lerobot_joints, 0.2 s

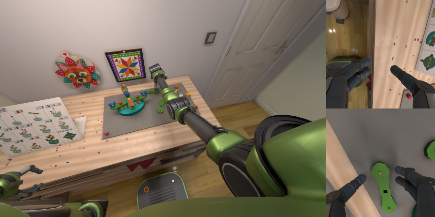R joints -7 55 42 -16 -60 -155, 818 -156 58, -1 0 -100, -97 26 0, 59, tips 0 -38 146, 12 37 147, -12 37 147. L joints 75 4 134 56 -107 137, 294 530 121, 26 -1 -97, 97 -3 26, 39, tips 0 29 146, 12 -27 146, -12 -27 146. Torso joints 571. Base. Camera 106 -18 718, 58 -16 -80, -26 -97 0
{"right_j1.pos": -7.1, "right_j2.pos": 54.9, "right_j3.pos": 42.3, "right_j4.pos": -16.2, "right_j5.pos": -60.5, "right_j6.pos": -154.9, "right_grip.pos": 46, "right_thumb_x.pos": 0.0, "right_thumb_y.pos": -38.4, "right_thumb_z.pos": 145.7, "right_index_x.pos": 11.5, "right_index_y.pos": 37.0, "right_index_z.pos": 147.1, "right_middle_x.pos": -11.5, "right_middle_y.pos": 37.4, "right_middle_z.pos": 146.7, "left_j1.pos": 74.7, "left_j2.pos": 4.3, "left_j3.pos": 133.5, "left_j4.pos": 56.4, "left_j5.pos": -107.2, "left_j6.pos": 137.1, "left_grip.pos": 31, "left_thumb_x.pos": 0.0, "left_thumb_y.pos": 28.8, "left_thumb_z.pos": 145.7, "left_index_x.pos": 11.5, "left_index_y.pos": -27.3, "left_index_z.pos": 146.3, "left_middle_x.pos": -11.5, "left_middle_y.pos": -27.3, "left_middle_z.pos": 146.5, "t1.pos": 570.6, "forward.pos": 0.0, "left.pos": 0.0, "turn_left.pos": 0.0}

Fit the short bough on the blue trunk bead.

{"right_j1.pos": -7.1, "right_j2.pos": 55.0, "right_j3.pos": 41.9, "right_j4.pos": -16.3, "right_j5.pos": -60.1, "right_j6.pos": -154.6, "right_grip.pos": 47, "right_thumb_x.pos": 0.0, "right_thumb_y.pos": -38.7, "right_thumb_z.pos": 145.7, "right_index_x.pos": 11.5, "right_index_y.pos": 37.3, "right_index_z.pos": 147.1, "right_middle_x.pos": -11.5, "right_middle_y.pos": 37.4, "right_middle_z.pos": 146.8, "left_j1.pos": 74.7, "left_j2.pos": 4.3, "left_j3.pos": 133.6, "left_j4.pos": 56.4, "left_j5.pos": -107.2, "left_j6.pos": 137.1, "left_grip.pos": 31, "left_thumb_x.pos": 0.0, "left_thumb_y.pos": 28.6, "left_thumb_z.pos": 145.0, "left_index_x.pos": 11.5, "left_index_y.pos": -27.3, "left_index_z.pos": 146.2, "left_middle_x.pos": -11.5, "left_middle_y.pos": -27.4, "left_middle_z.pos": 146.4, "t1.pos": 570.6, "forward.pos": 0.0, "left.pos": 0.0, "turn_left.pos": 0.0}
